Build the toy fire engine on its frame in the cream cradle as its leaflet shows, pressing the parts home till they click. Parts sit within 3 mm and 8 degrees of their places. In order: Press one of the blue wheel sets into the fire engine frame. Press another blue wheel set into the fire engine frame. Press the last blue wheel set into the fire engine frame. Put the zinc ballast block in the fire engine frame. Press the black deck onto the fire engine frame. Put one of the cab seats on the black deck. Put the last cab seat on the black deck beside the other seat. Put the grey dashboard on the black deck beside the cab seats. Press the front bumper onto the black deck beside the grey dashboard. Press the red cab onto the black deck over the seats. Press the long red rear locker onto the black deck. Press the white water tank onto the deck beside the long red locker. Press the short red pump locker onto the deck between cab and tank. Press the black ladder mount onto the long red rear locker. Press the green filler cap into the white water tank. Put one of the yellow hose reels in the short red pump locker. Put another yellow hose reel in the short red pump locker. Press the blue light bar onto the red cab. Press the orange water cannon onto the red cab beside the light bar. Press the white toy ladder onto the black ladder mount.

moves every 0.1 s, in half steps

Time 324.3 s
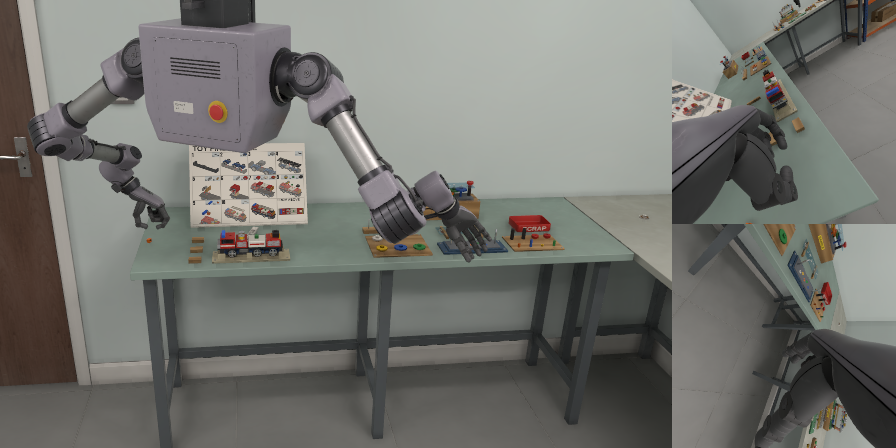C523 R594687638547576455536530588096t515488623i526605624m505606625r484606622l460602603e535629564 L362709723499599487402497481012t515473608i523435610m505456574r489460566l473463560e319617663

L496502509498488501500
L492504521496476499500
L485508535492458500500
L478512548489444499500
L476514555489434497500
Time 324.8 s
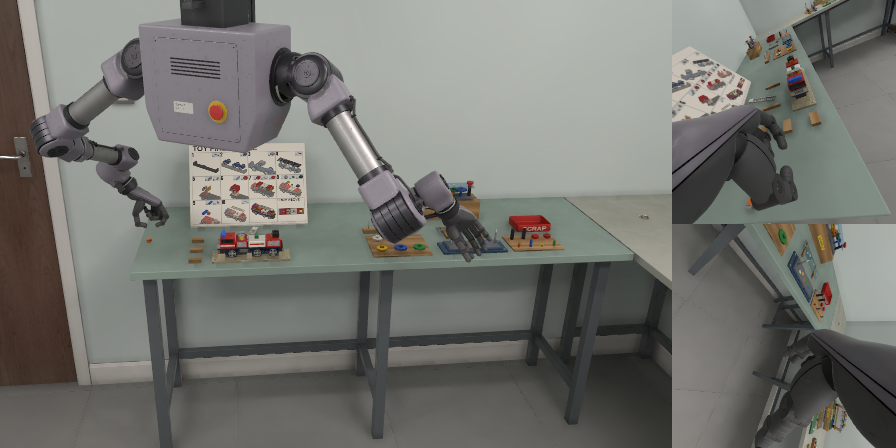C523 R594687639547576455536530588096t515488623i526605624m505606625r484606622l460602603e535629564 L360710728503598482409496460012t515473608i523435610m505456574r489460566l473463560e320618664

L473514560488430495500
L473514560490428495500
L472516562490424493500
L472520560491424490500
L473526558493428491500
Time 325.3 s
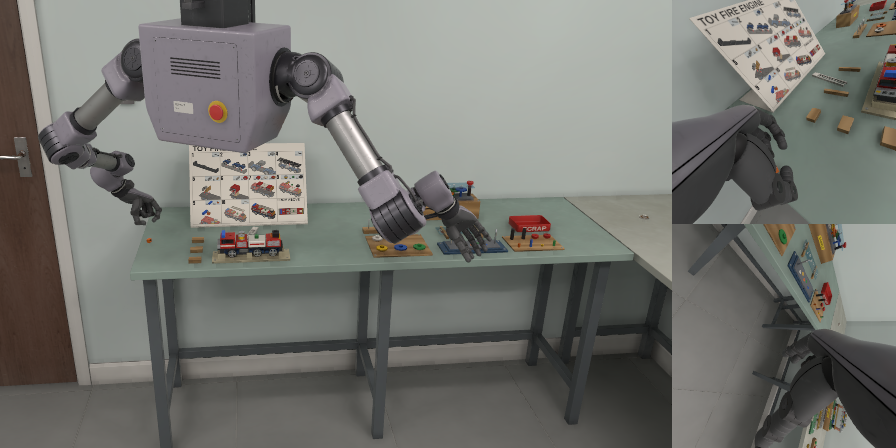C523 R594687639547576455536530588096t515488623i526605624m505606625r484606622l460602603e535629564 L352714746525595480458492410012t515473608i523435610m505456574r489460566l473463560e325624665

L475548551496436493500
L482568540498450492500
L493564521499472496500
L500546506
L498528499
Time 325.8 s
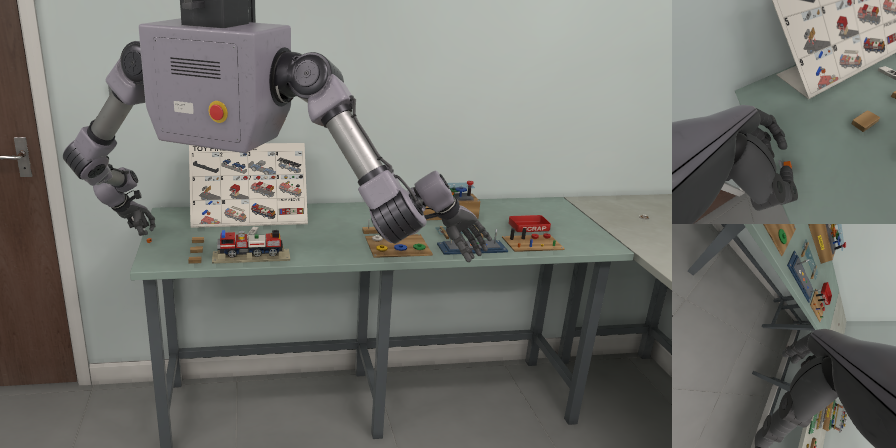C523 R594687639547576455536530588096t515488623i526605624m505606625r484606622l460602603e535629564 L349727755536592489493490401012t516473608i523435610m505456574r489460566l473463560e338635670

L499516498
hold
hold
hold
hold
hold
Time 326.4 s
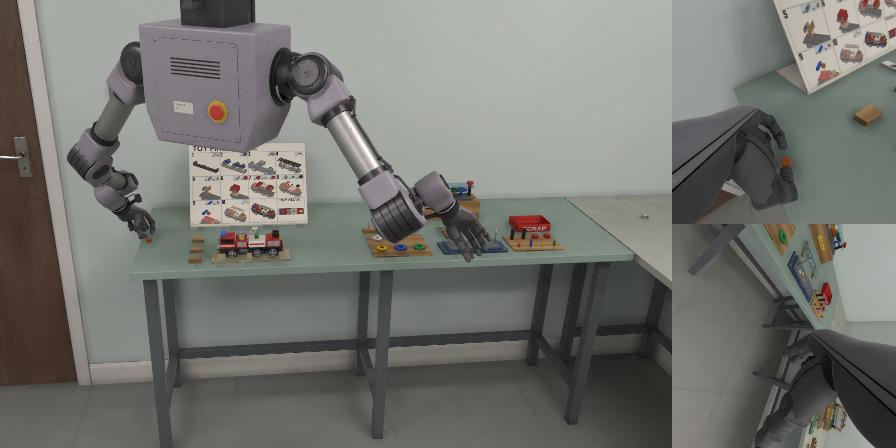C523 R594687639547576455536530588096t515488623i526605624m505606625r484606622l460602603e535629564 L349730755536593489493491401012t516473608i523435610m505456574r489460566l473463560e339636671

L498512501498502492500
L496524501496504487500
L499526502497504488500
L500526500
L501518498
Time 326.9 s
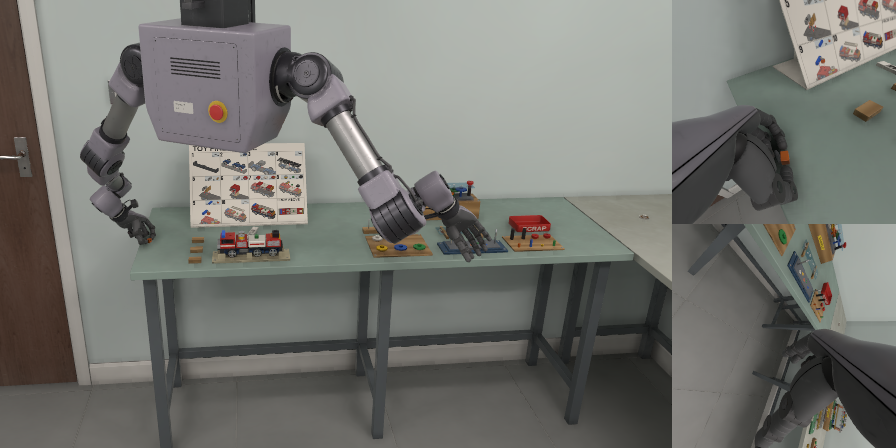C523 R594687639547576455536530588096t515488623i526605624m505606625r484606622l460602603e535629564 L349735755542590486490489401012t516473608i523435609m505456574r489460566l473463560e345636680

L500506500500500500500
hold
hold
Lt500497500i500501501
L499502498t500494500i500504501
hold
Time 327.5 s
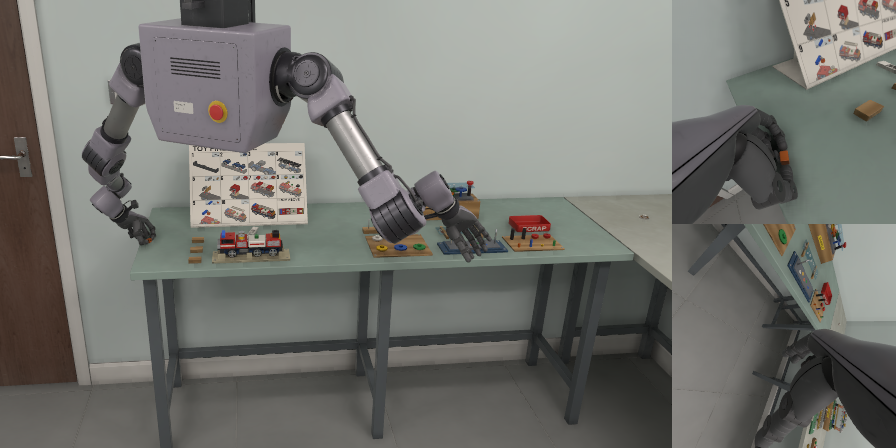C523 R594687639547576455536530588096t515488623i526605624m505606625r484606622l460602603e535629564 L349735755542590487490490401009t516471608i522436609m505456574r489460566l473463560e345636681

Li500505500
Li500505500
Lt500499500i500505500
Lt500502500i500501500
Lt500499499i500502499m500500499r500500499l500500499
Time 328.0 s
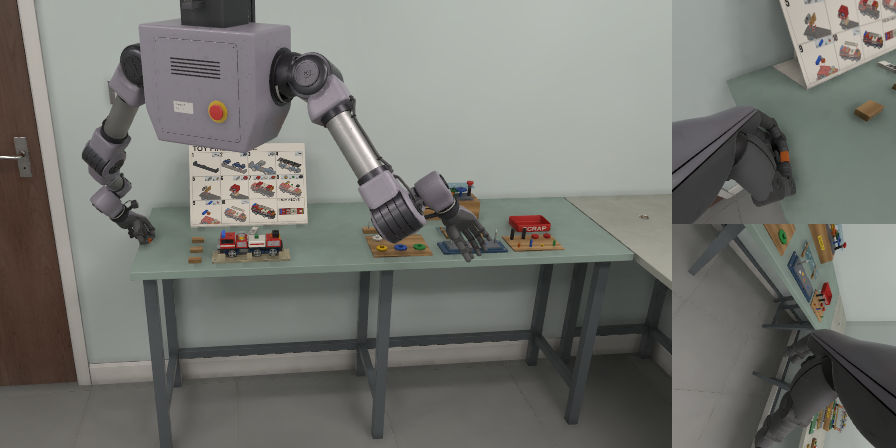C523 R594687639547576455536530588096t515488623i526605624m505606625r484606622l460602603e535629564 L349735755542590487490490401004t516468608i522442610m505456574r489460566l473463560e345636681

Lt501496498i500504497m500500497r500500497l500500497
Lt501495497
Lt501493498i500506498m500500497r500500497
Lt500496499i500504499m500500497r500500497l500500498
Lt500498500i500502500m500500497l500500498
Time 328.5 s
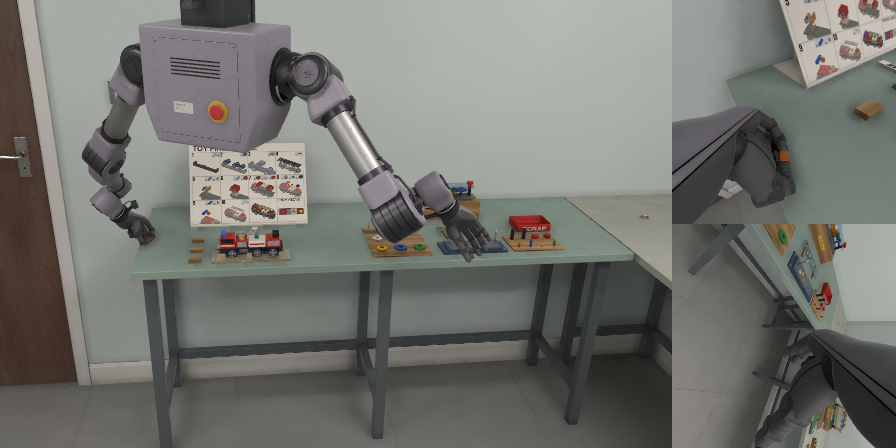C523 R594687639547576455536530588096t515488623i526605624m505606625r484606622l460602603e535629564 L349735755542590486490490401003t516467608i522443609m505456570r489460562l473463556e345636681

Lt500497499i500503499m500500497r500500497l500500498
Lm500500497l500499498
Lt501495498i500504498m500500497r500499497l500499498
L499500498m500500497l500499498
L501488496501500504500t501494498i500505497m500500497r500499498l500499498
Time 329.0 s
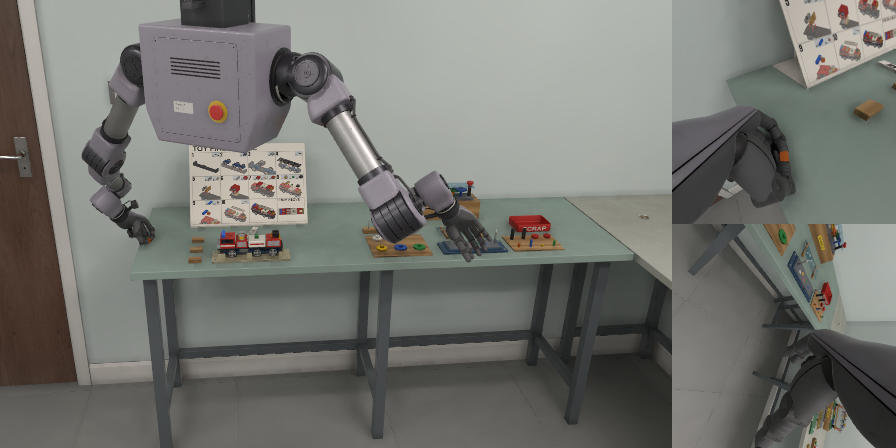C523 R594687639547576455536530588096t515488623i526605624m505606625r484606622l460602603e535629564 L349735755542590486490490401003t516467608i522443609m505456566r488459558l473462553e345636681

L503478495502500508500t501495499i500505498m500499498r500499498
L509480489506500521500t500497500i500503499r500499499l500499499
L521488486509498533500t500498499i500502499m500499501r500499500l500499500
L528492482512498536500t501497499i500503498m500500502r500500501l500500501
L529492483515500539500i500504498m500500501
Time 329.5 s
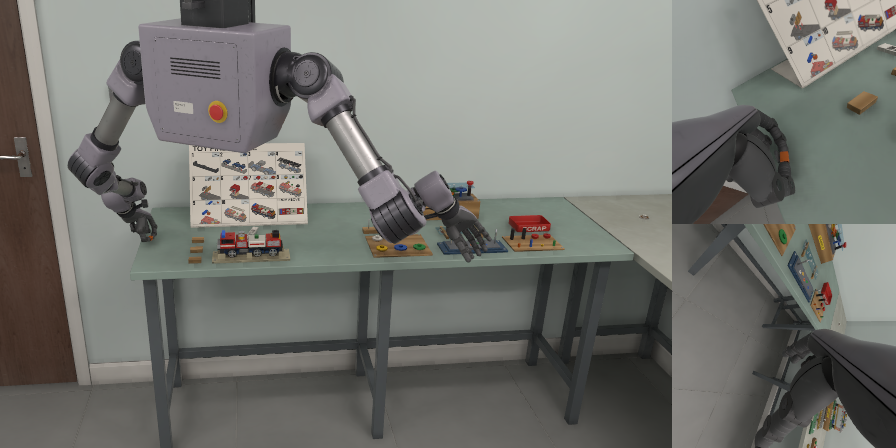C523 R594687638547576455536530588096t515488623i526605624m505606625r484606622l460602603e535629564 L351732751522597492492493401003t515467608i522443609m505455565r488458557l472460552e342639663

L527494484516500541500t501496499
L529498483516498541500t501494498i500505497m500500498r500499499l500499499
L528500482515498544500i500506497
L530498481516500548500
L531500479516500549500t501493498i500507497l500500499
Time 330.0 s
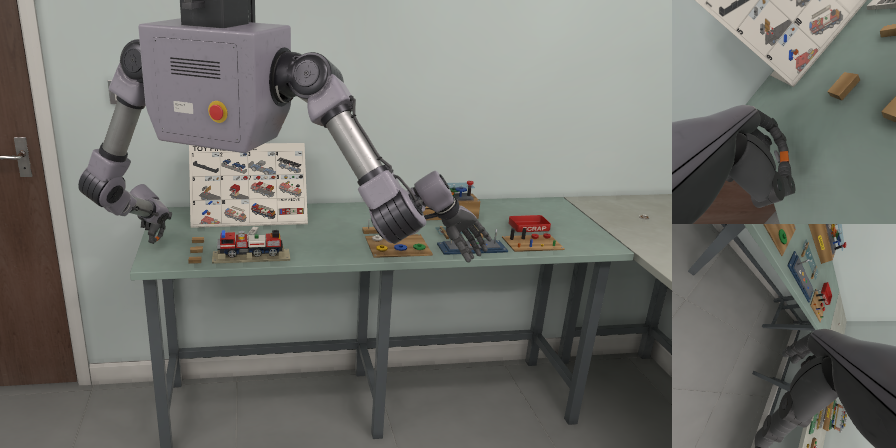C523 R594687639547576455536530588096t515488623i526605624m505606625r484606622l460602603e535629564 L356730748487599504494503400003t515467608i522443609m505455563r488457556l472460552e354647649

L531502477517500551500
L533502476518500555500
L535504476518500557500
L535506476518500555500
L529508479516500549500
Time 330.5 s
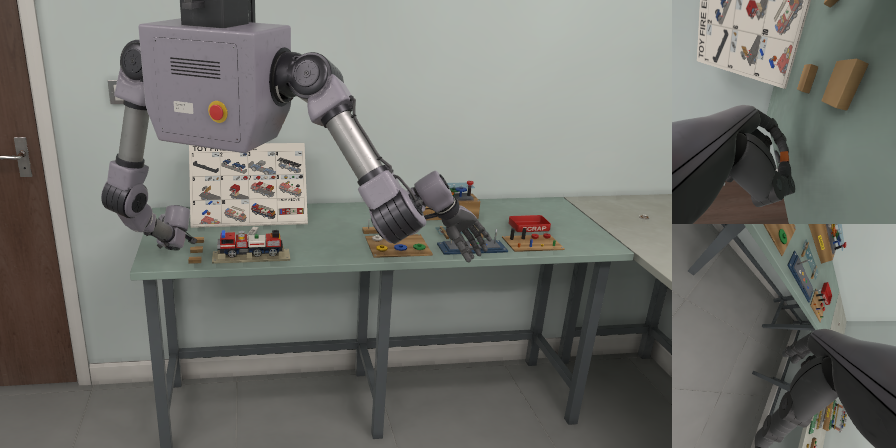C523 R594687638547576455536530588096t515488623i526605624m505606625r484606622l460602603e535629564 L364730742438577519489516402002t515466608i522443610m505455563r488457556l472460551e370652644

L521516488511500532500
L511522495505500517500
L504520499
L502512499t501495498i500506497r500500499
L501506498t501497499i500504498r500501500
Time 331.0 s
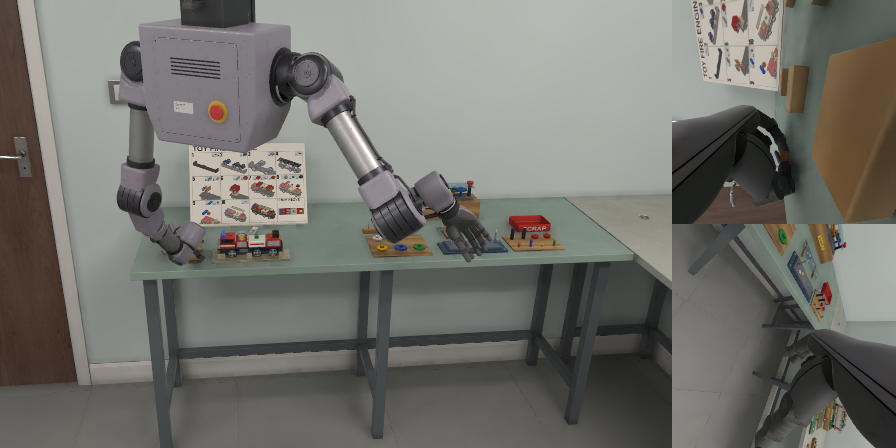C523 R594687639547576455536530588096t515488623i526605624m505606625r484606622l460602603e535629564 L366733740427564522487519403003t515466608i522443610m505455563r488457556l472460551e377653648

Lm500500502r500501501l500501501
Lt501496498r500501502l500501502
Li500505497
L500502500t501495498i500506497m500500499r500499500l500499500
Lt501494498r500499499
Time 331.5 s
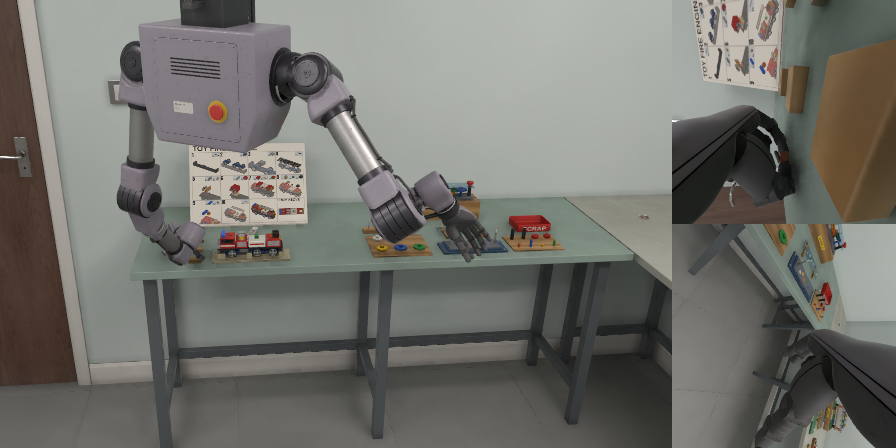C523 R594687639547576455536530588096t515488623i526605624m505606625r484606622l460602603e535629564 L366733740427564523487519403003t515467608i522443610m505455565r488458558l472461553e377653648

Lt501496498i500504498l500500499
Lt500499500i500501500m500500501r500501500l500501500
L500500500t500501500i500499500r500501501l500501501
hold
Lt500501500i500498500
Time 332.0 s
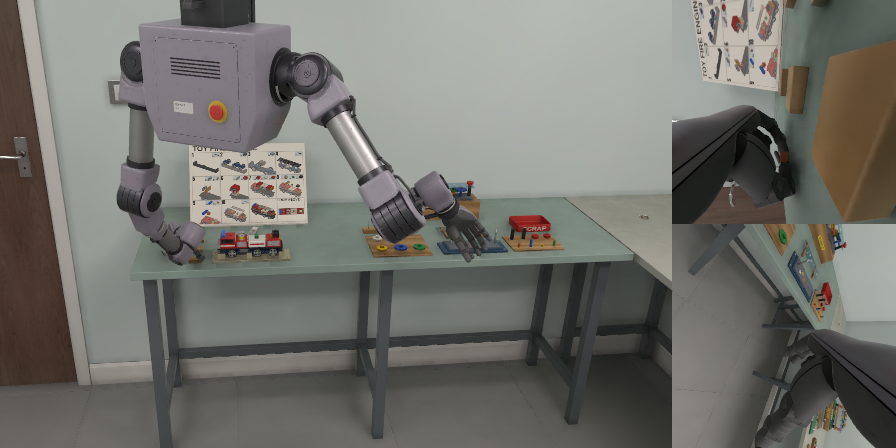C523 R594687638547576455536530588096t515488623i526605624m505606625r484606622l460602603e535629564 L367733740427565522487519403005t515468609i522442610m505456565r488458557l473461552e377653648

L500500500t500501500
Lt500504499i500495500
Lt500507500i501490500m500501503r500501503l500501502
Lt500508500i501490500m500500506r500501505l500501504
Lt500505500m500501507r500502506l500501505
